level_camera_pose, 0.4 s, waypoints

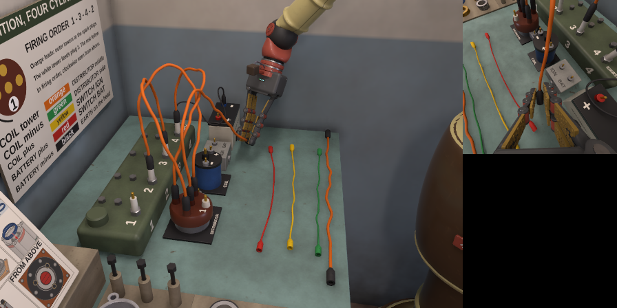R 44 589 974, -31 86 -41, -80 0 60, 16. Base. Camera 1471, 0 55 83, 100 0 0
R511647493469586459420500560016 B500500500

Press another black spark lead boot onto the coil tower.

R499637478449554433420500560009
